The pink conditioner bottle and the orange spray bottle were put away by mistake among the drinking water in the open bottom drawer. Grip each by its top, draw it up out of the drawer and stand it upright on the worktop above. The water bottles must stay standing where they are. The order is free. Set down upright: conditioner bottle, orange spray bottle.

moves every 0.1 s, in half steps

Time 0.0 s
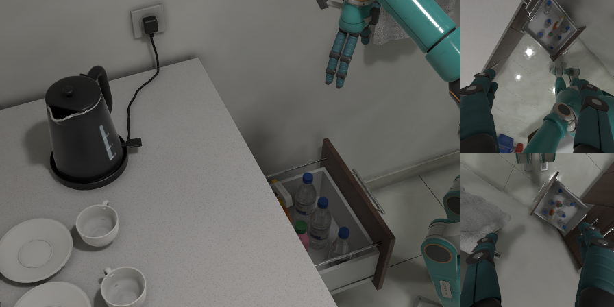C548 R590747602501600500447501415126t500425646i512574647m488574647e646710646 L555725510501600500553500585126t500575645i512426647m488426647e602703466

Lt500499500i500501500m500501500
L500518504502502501500t500491500i500509500m500509500
L500544511504504501500t500488500i500512500m500512500
L500570515505504504500t500489500i500511500m500511500
L499588519505506504500t500492500i500511500m500511500
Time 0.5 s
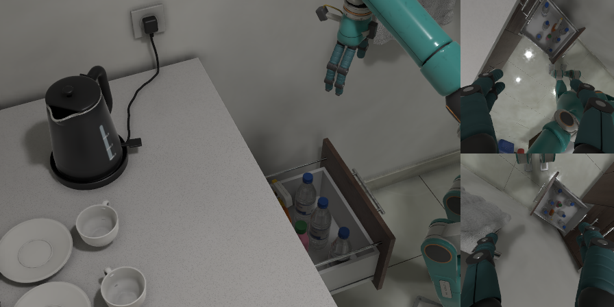C548 R590747602501600500447500415126t500425646i512574647m488574647e646710646 L555736513498600502555499583106t500562646i512439647m488439647e601706461

L499600523506508502500t500494500i500511500m500511500
L498604525506508502500t500494500i500511500m500511500
L501604524507506503500t500494500i500504500m500504500e472548467
L501604524507506503500t500493500i500504500m500504500e471550471
L499604523505508504500t500492500i500504500m500504500
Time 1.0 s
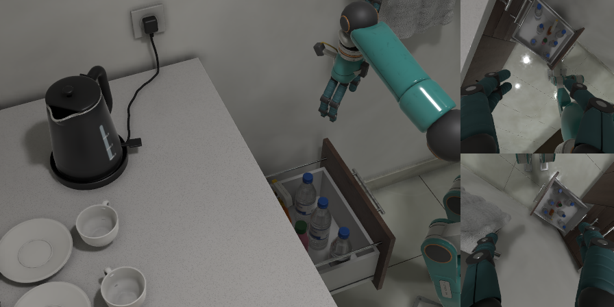C548 R590747602501600500447500415126t500425646i512574647m488574647e646709646 L555765520496600508561496579085t500553646i512450647m488450647e593720451

L498604525505508504500t500501500
L498604525507508503500t500491500i500511500m500511500
L498604525507508503500t500498500i500501500m500501500e471544491
L499600523505508504500t500495500i500503500m500503500
L500592522505506504500t500501500i500496500m500496500
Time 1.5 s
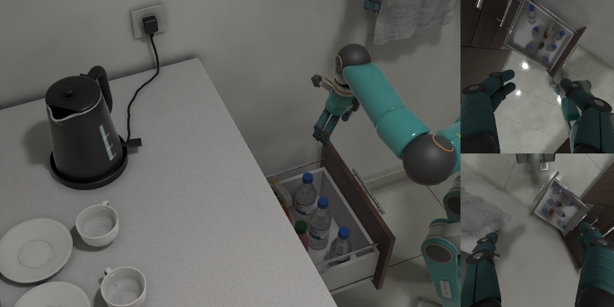C548 R590747602501600500447500415126t500425646i512574647m488574647e646709646 L555794527494599513567495574074t500547646i512456647m488456647e584733449

L498588521505506504500
L497594523505508504500
L498602527505508504500
L498604527505508504500
L498604525505508504500
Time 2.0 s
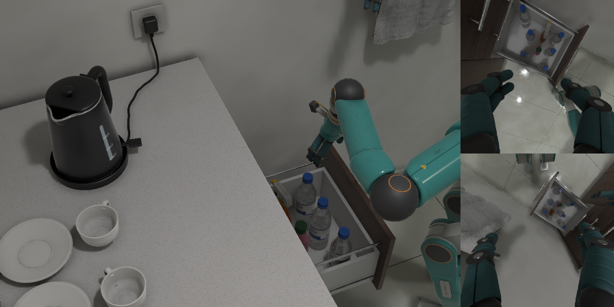C548 R590747603501600500447500415126t500425646i512574647m488574647e646709646 L554821534492598518573493568077t500548646i512453647m488453647e573761449

L499604523505508504500
L498604525504508506500
L497604524504508506500
L497604524504508506500
L497604524504508506500
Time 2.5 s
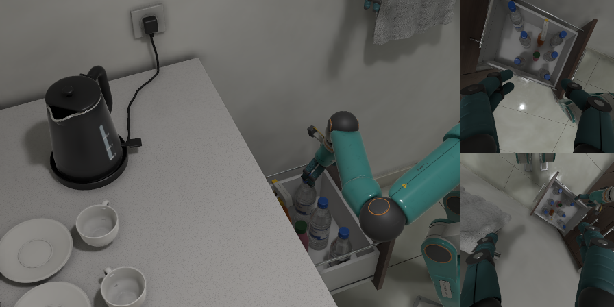C548 R590747603501600500447500415126t500425646i512574647m488574647e646709646 L554850541489597523578494562077t500548646i512453647m488453647e571784453

L496604526504508506500
L496604526504510506500
L494602526504510506500
L491602527504510506500
L491604529502512505500e507556537
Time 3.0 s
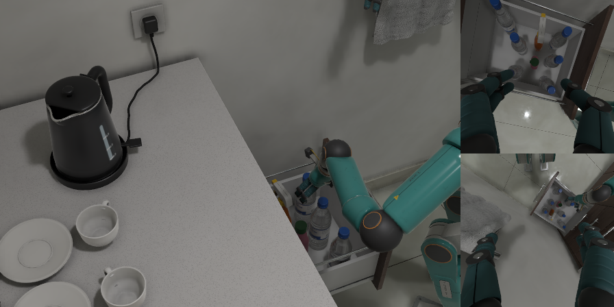C548 R590747602501600500447501415126t500425646i512574647m488574647e646709646 L552879548487595527584496554077t500548646i512453647m488453647e574804460

L486602529499514504500e502548544
L483600526499514504500
L485602520499510504500
L490604513499506504500
L492600510499504504500
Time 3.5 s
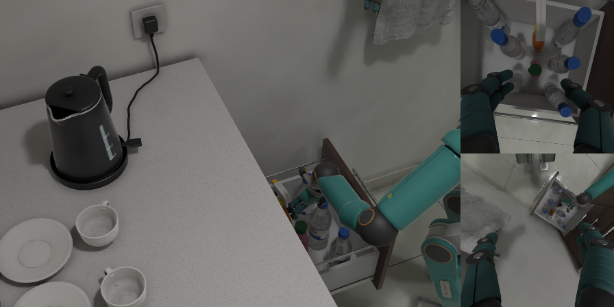C548 R590747602501600500447501415126t500425646i512574647m488574647e646709646 L549908554487595527589499545077t500548646i512453647m488453647e577818474

L495592507499504502500
L497576503
L498554499
L498526499
L500506500
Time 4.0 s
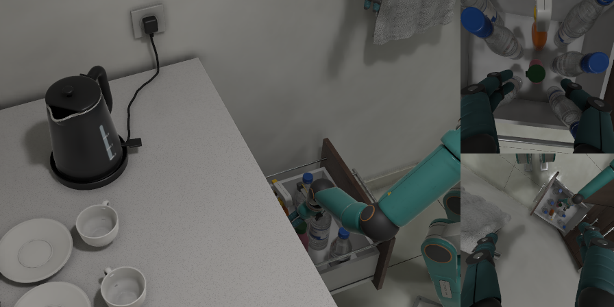C548 R590747603501600500447501415126t500425646i512574647m488574647e646709646 L548923555487595527590500543077t500548646i512453647m488453647e580826482

hold
hold
L495516507t500494500i500505500m500505500
L492536514t500498500i500501500m500501500
L494544515t500493499i500505500m500505500
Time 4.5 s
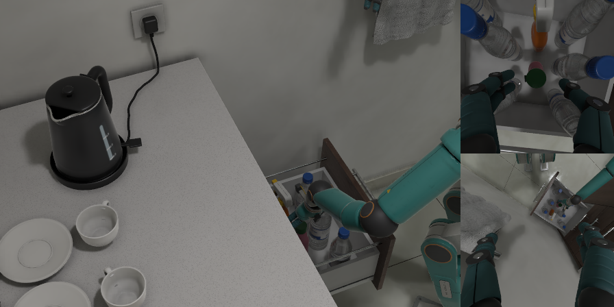C548 R590747603501600500447501415126t500425646i512574647m488574647e646709646 L547928557487595527590500543072t500545646i512456647m488456647e581827486

L494544509t500498500i500503500m500503500
L497536503t500496500i500504500m500504500
L500524500t500496500i500505500m500505500
L500510500t500495500i500505500m500505500
Lt500497499i500502499m500502499
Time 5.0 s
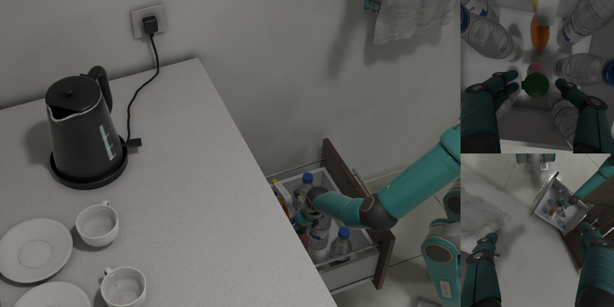C548 R590747603501600500447501415126t500425646i512574647m488574647e646709646 L547935557487595527590500543059t500538646i512462647m488462647e583830493

Lt500487497i500510498m500510498
L500500500t500499500i500501500m500501500
Lt500498501i500503501m500503501
Lt500497501i500504501m500504501
hold
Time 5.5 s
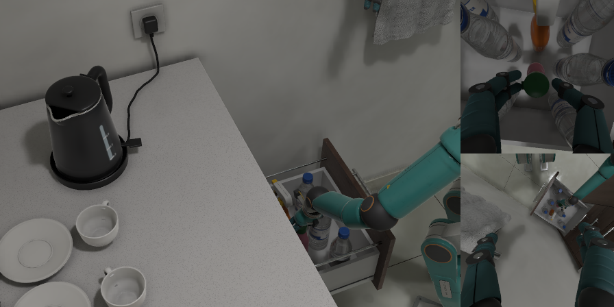C548 R590747603501600500447501415126t500425646i512574647m488574647e646709646 L547935557487595527590500543046t500531646i512468647m488468647e583830493

Lt500495500i500505500m500505500
Lt500495500i500505500m500505500
Lt500495500i500506500m500506500
Lt500495500i500506500m500506500
Lt500495500i500506500m500506500
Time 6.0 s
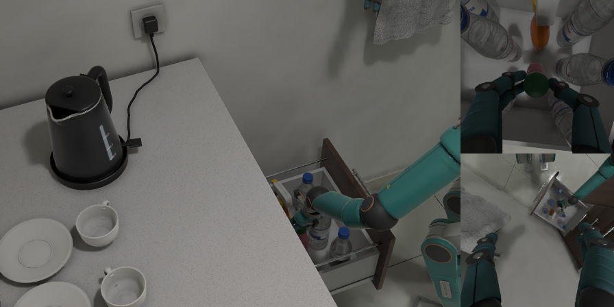C548 R590747603501600500447501415126t500425646i512574647m488574647e646709646 L547935557487595527590500543033t500525646i512476647m488475647e583830493

Lt500500499i500506500m500501500
Lt500494498i500504498m500505498
Lt500484494i500511496m500512496
Lt500474490i500517494m500519494
Lt500473489i500519493m500520493
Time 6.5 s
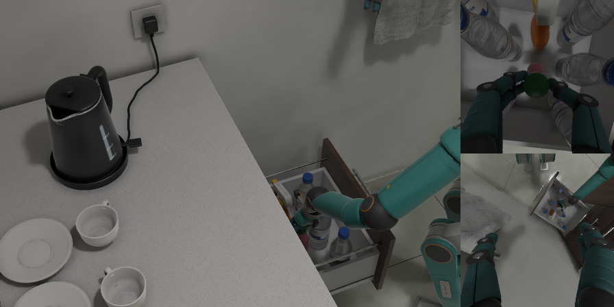C548 R590747603501600500447501415126t500425646i512574647m488574647e646709646 L547935557487595527590500543029t500523645i512478646m488476647e583830493

hold
Lm500521493
hold
hold
L500482500
L500462500
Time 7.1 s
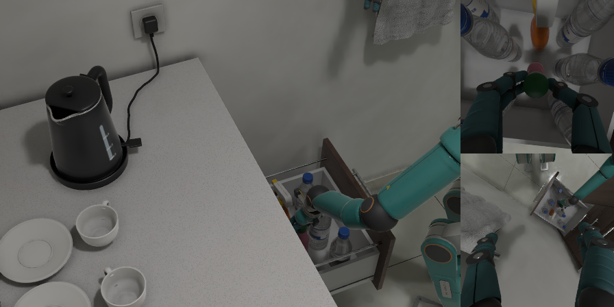C548 R590747603501600500447501415126t500425646i512574647m488574647e646710646 L547933558487595527590500544029t500523645i512478646m488476647e582830492

L498442499
L500426500
L500410500
L500400500
L500396500
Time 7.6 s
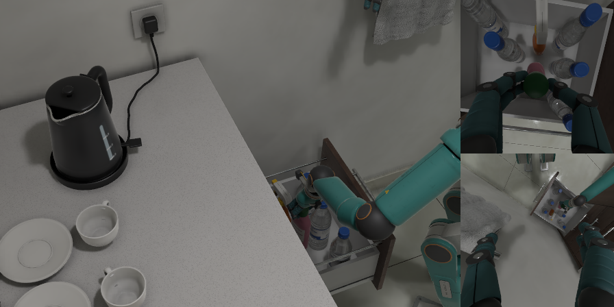C548 R590747603501600500447500415126t500425646i512574647m488574647e646709646 L547910557487595527590500544029t500523645i512478646m488476647e577821480

L502394501
L502394501
L500394500
L500394500
L499394497
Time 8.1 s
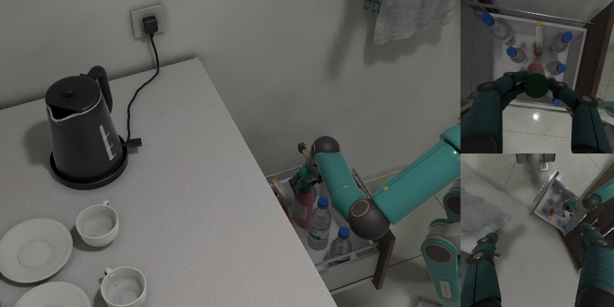C548 R590747603501600500447501415126t500425646i512574647m488574647e646709646 L547881557487595527590500544029t500523645i512478646m488476647e570808471

L496396488500494500500
L490398477500488500500e489450470
L489402470501486498500
L487402467499486497500
L484402465500484500500
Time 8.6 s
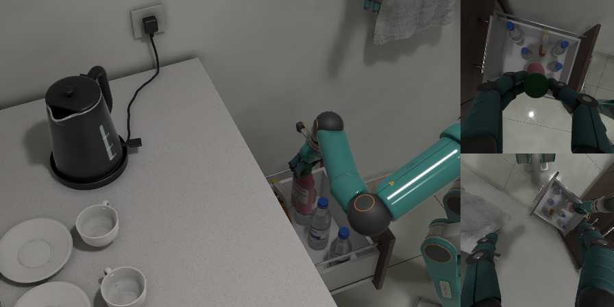C548 R590747602501600500447500415126t500425646i512574647m488574647e646710646 L544853550484595525584500554029t500523645i512478646m488476647e567792463

L485402464500484500500
L485404462500484500500
L485404464500482500500
L485404464498482499500
L485402462500484500500
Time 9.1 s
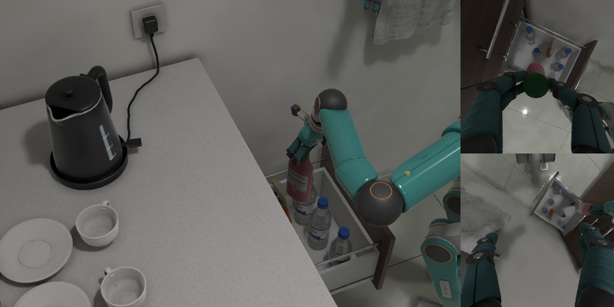C548 R590747603501600500447501415126t500425646i512574647m488574647e646710646 L539826539480595522574500567029t500523645i512478646m488476647e568772455

L483402461500482500500
L483404461500482500500
L483404461500482500500
L485406462501482498500
L485408462501484498500
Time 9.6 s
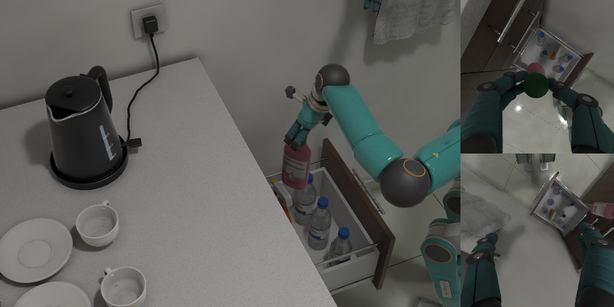C548 R590747602501600500447501415126t500425646i512574647m488574647e646710646 L535800528477595519561499579029t500523645i512478646m488476647e576749449

L486416464498484499500
L488428471498486499500
L490442477500490500500
L495468485
L500490496499498502500
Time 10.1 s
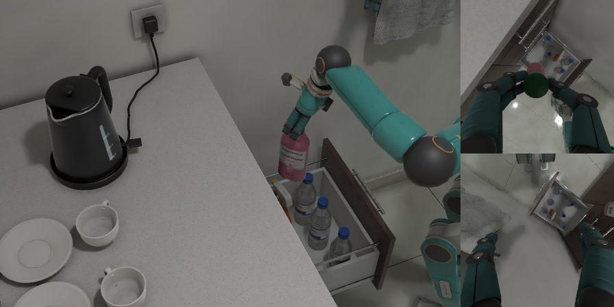C548 R590747602501600500447500415126t500425646i512574647m488574647e646710646 L532785522475595516554500584029t500523645i512478646m488476647e584733448

hold
hold
L500474494
L503448486
L505426478
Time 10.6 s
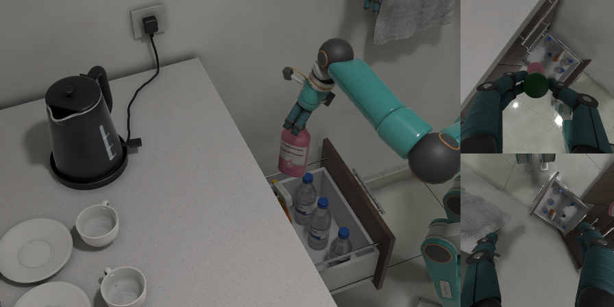C548 R590747602501600500447501415126t500425646i512574647m488574647e646710646 L532778520474595516554500584029t500523645i512478646m488476647e586731448

L502416473
L498408467
L493406463
L487406458
L478412452
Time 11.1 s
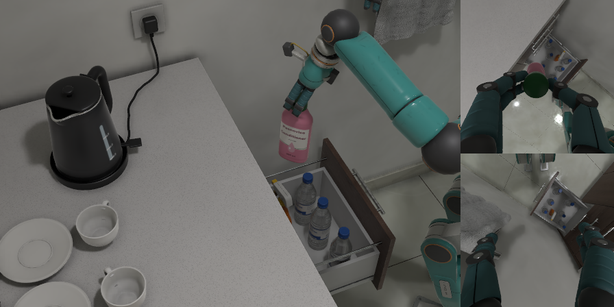C548 R590747602501600500447500415126t500425646i512574647m488574647e646710646 L530752510475595516554500584029t500523645i512478646m488476647e591725448

L465424443
L452438437
L438460434
L426482431500498500500
L422502432
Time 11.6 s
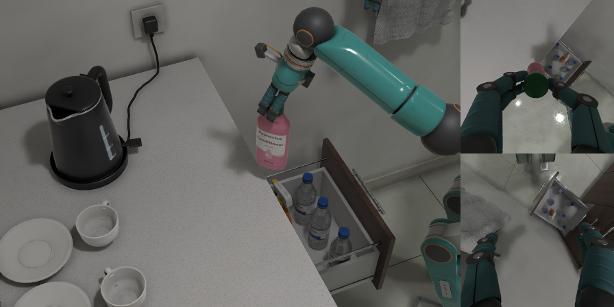C548 R590747603501600500447500415126t500425646i512574647m488574647e646710646 L514741492476596516553499585029t500523645i512478646m488476647e590719455

L423514434499498502500
L431524442
L440530452
L455536462
L471536475
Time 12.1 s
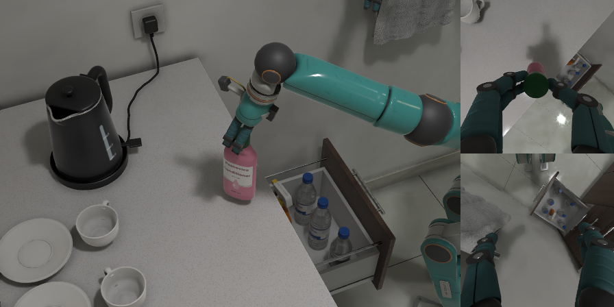C548 R590747603501600500447501415126t500425646i512574647m488574647e646710646 L498750478475596516553500585029t500523645i512478646m488476647e582720462

L484530487
L493522495
L498516499
L500512500
hold
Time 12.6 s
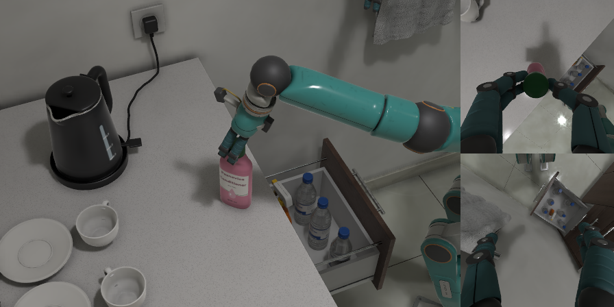C548 R590747603501600500447500415126t500425646i512574647m488574647e646710646 L496754478474595516553500585029t500523645i512478646m488476646e582723460

L499506497
hold
hold
L501508498t500481493i500514495m500516495
Lt500493498i500505499m500506499
Lt500501500i500499500m500499500
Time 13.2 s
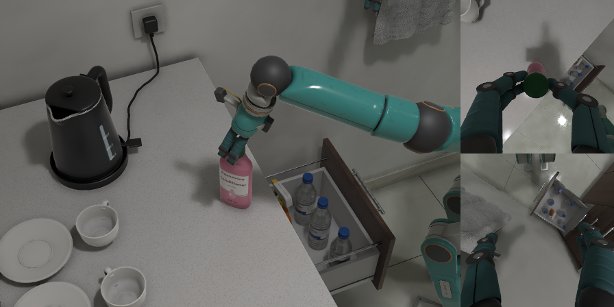C548 R590747603501600500447500415126t500425646i512574647m488574647e646710646 L496754478474595516553500585030t500523645i512477646m488476647e582723460

Lt500502500i500498500m500498500
Lt500503500i500497500m500497500
Lt500504500i500496500m500496500
Lt500512500i500488500m500490500
Lt500510500i500490500m500492500
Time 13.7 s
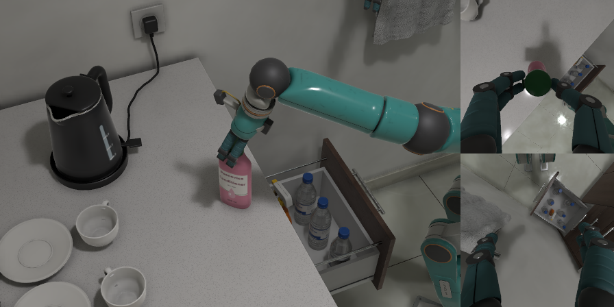C548 R590747602501600500447501415126t500425646i512574647m488574647e646710646 L496755477475595516553500585043t500530645i512471647m488470647e582723460

hold
hold
Li500499500
hold
hold
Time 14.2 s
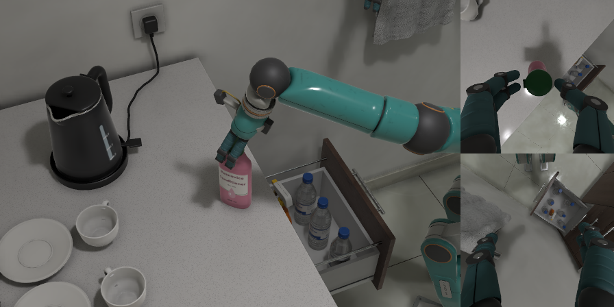C548 R590747603501600500447501415126t500425646i512574647m488574647e646710646 L496755477475595516553500585055t500537645i512464646m488465647e582723460

hold
L505474498t500504500i500496500m500495500
L510444496
L520426497
L532426506i500498500
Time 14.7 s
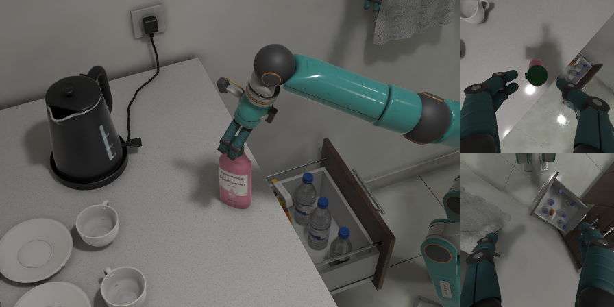C548 R590747603501600500447501415126t500425646i512574647m488574647e646710646 L499745477474595516552500585062t500540645i512461646m488461647e582719464

L547454534
L555488561e530502454
L557512577
L556526581
L550544579
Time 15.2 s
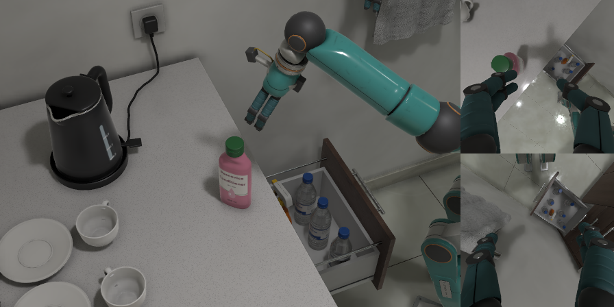C548 R590747602501600500447501415126t500425646i512574647m488574647e646709646 L513742493474595515552501585063t500541645i512460646m488460647e588720455

L543560576502502501500
L533574567504502501500
L527582561504502501500
L521586556504502501500e474556483
L517588554503502503500e487532490
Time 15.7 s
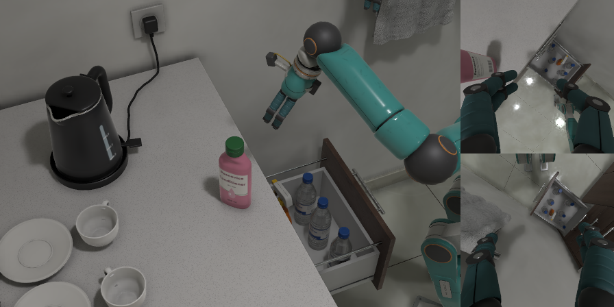C548 R590747602501600500447501415126t500425646i512574647m488574647e646710646 L522762511472594517553500585063t500541645i512460646m488460647e584733448

L516592552
L514594546503502503500
L509596542
L507596542503502503500
L506596543505502504500
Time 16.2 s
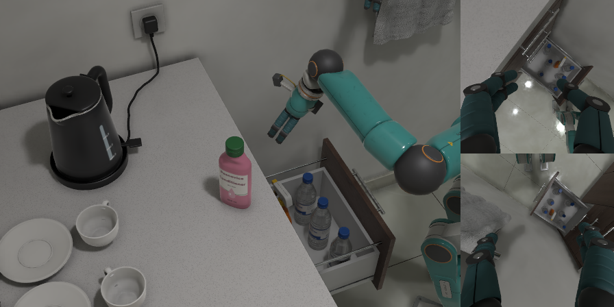C548 R590747603501600500447501415126t500425646i512574647m488574647e646709646 L525789524469593520555500584063t500541645i512460646m488460647e580740448

L509594542505502504500
L508594544503502503500
L507594546502502505500
L508594549502504505500
L510592549503506503500
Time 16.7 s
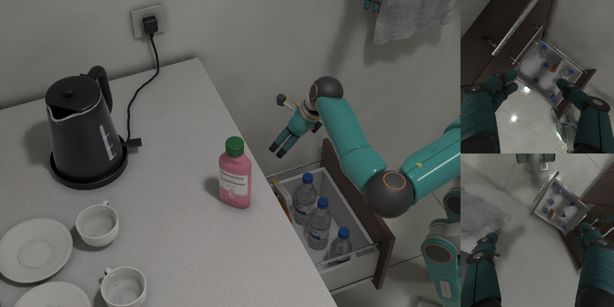C548 R590747602501600500447501415126t500425646i512574647m488574647e646709646 L528815537466591523557500582063t500541645i512460646m488460647e570763452

L510590549505506504500
L509588551504506506500
L511588554502508505500
L511588558504510506500
L513586559505510504500
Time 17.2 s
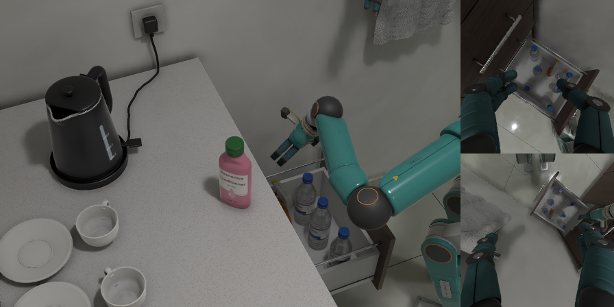C548 R590747603501600500447501415126t500425646i512574647m488574647e646709646 L531840552464589529563500578063t500541645i512460646m488460647e565786462

L513584559505510504500
L511582563504512506500
L514582562504512506500
L513584559505512504500
L512588555503510503500
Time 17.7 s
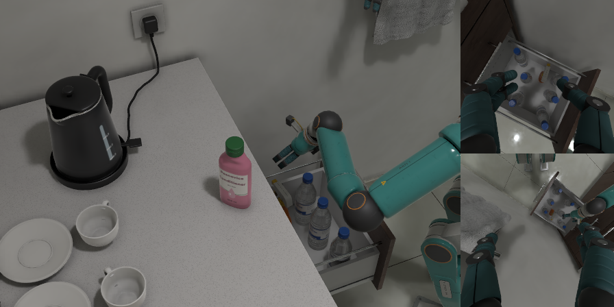C548 R590747603501600500447501415126t500425646i512574647m488574647e646709646 L534863570464586536571500570063t500541645i512460646m488460647e567805475

L510592549503510503500
L508594544503508503500
L507598537503506503500
L507598531504506501500
L505598524504506501500
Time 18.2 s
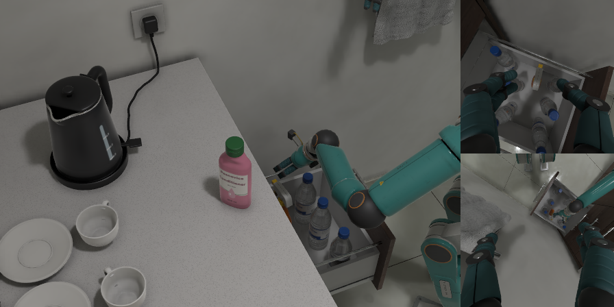C548 R590747603501600500447501415126t500425646i512574647m488574647e646709646 L537890581466584541576500565063t500541645i512460646m488460647e573820487

L502594516
L501580509
L501562503
L502536501
hold
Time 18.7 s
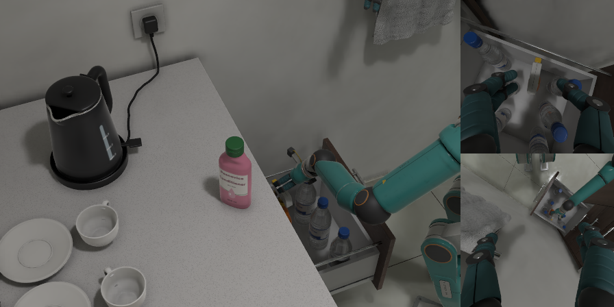C548 R590747603501600500447501415126t500425646i512574647m488574647e646709646 L537909584466584542577500563063t500541645i512460646m488460647e579827495

hold
hold
L498500499
L497506501t500493500i500507500m500507500
L491520505t500498500i500501500m500501500
L489536506t500490499i500507499m500507499
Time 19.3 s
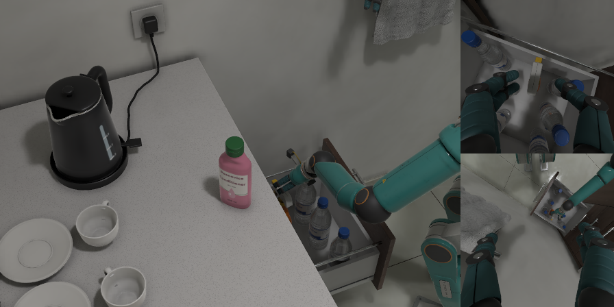C548 R590747602501600500447501415126t500425646i512574647m488574647e646709646 L537911584466584542577500564057t500537645i512463647m488463647e579828497

L491550507t500495500i500505500m500505500
L494556504m500505500
L495550502t500498501i500504501m500505501
L497538501t500492499i500506499m500506499
L500526500t500499500i500501500m500502500
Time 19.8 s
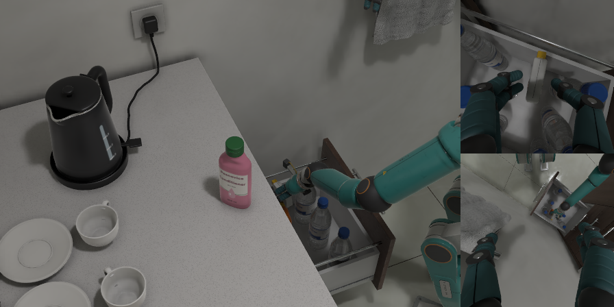C548 R590747603501600500447501415126t500425646i512574647m488574647e646709646 L535924585466584542577500563042t500530645i512470646m488470647e582830507

L500516500i500501500
hold
L500502500
hold
hold
Lt500496500i500505500m500505500
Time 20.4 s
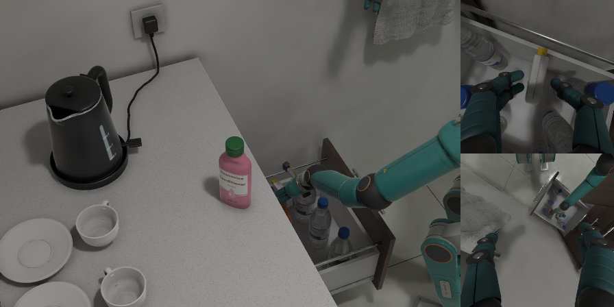C548 R590747602501600500447501415126t500425646i512574647m488574647e646709646 L535926585466584542577500563042t500530645i512471646m488471647e583831509

hold
Lt500496500i500505500m500505500
Lt500496500i500505500m500505500
Lt500496500i500505500m500505500
Lt500496500i500505500m500505500
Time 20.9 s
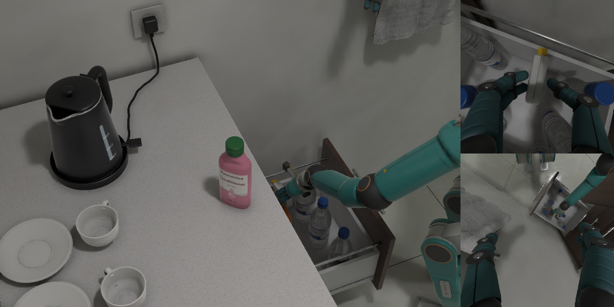C548 R590747602501600500447501415126t500425646i512574647m488574647e646709646 L535926585465584542577500563028t500524645i512479646m488478647e583831509

Lt500496500i500505500m500499500
Lt500496500i500505500m500498500
Lt500496500i500505500m500498500
Lt500496500i500499500
Lt500494498i500505498m500506498
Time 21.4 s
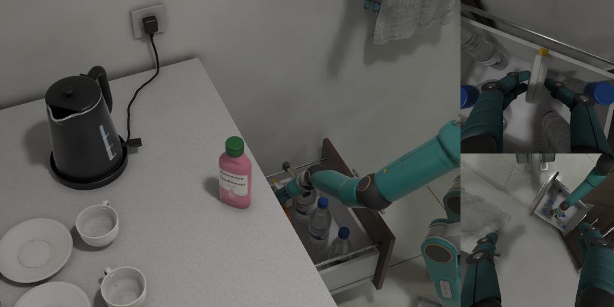C548 R590747602501600500447501415126t500425646i512574647m488574647e646709646 L535926585465584542577500563022t500519645i512481647m488477647e583831509

Lt500486494i500513495m500514496
Lt500478489i500521491m500520493
Lt500478489i500521491
Lt500477489m500518493
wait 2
L500480500
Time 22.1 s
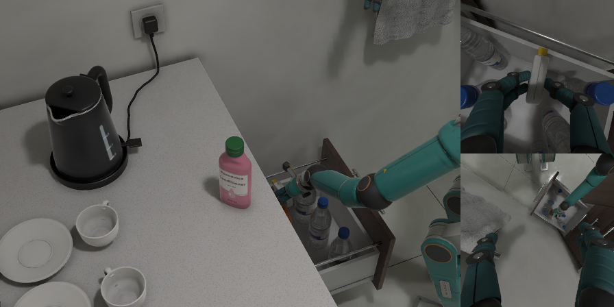C548 R590747603501600500447501415126t500425646i512574647m488574647e646709646 L535927585465584542577500563018t500517644i512483646m488480646e583831509

L502460501
L499438502
L500420500
L500404500
L500396500
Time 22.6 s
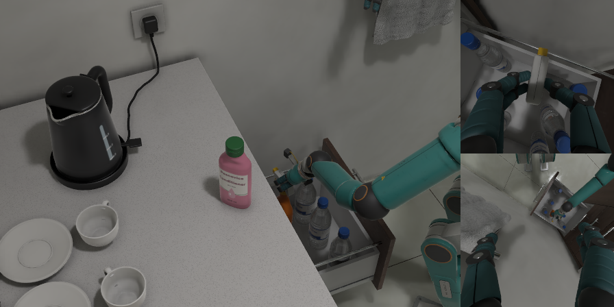C548 R590747603501600500447500415126t500425646i512574647m488574647e646709646 L535909585465584542577500564018t500517644i512483646m488480646e578827498

L500392500
L499388502e463456468
L502390501500502500500e464454472
L502390501e468456478
L500390500e471456482
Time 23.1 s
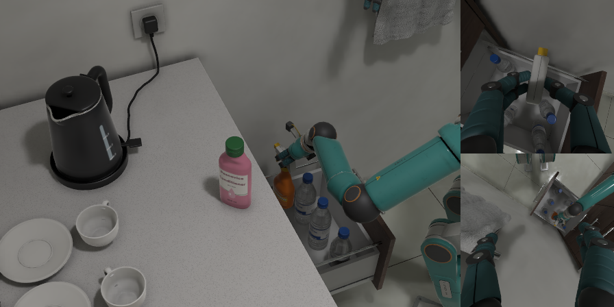C548 R590747603501600500447500415126t500425646i512574647m488574647e646710646 L535880585465584542578500563018t500517644i512483646m488480646e569815489

L499390497e473452482
L495392485e473448476
L490396472e476444469
L488398465e480442464
L486398464e483438463
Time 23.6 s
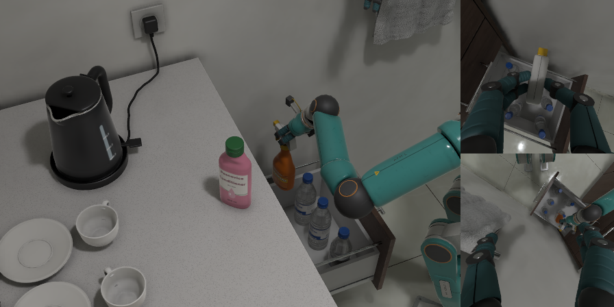C548 R590747603501600500447501415126t500425646i512574647m488574647e646710646 L533851580465584542577500563018t500517644i512483646m488480646e562801481

L485400462e485436462
L485400462e489434463
L486400460
L484398459
L485402457
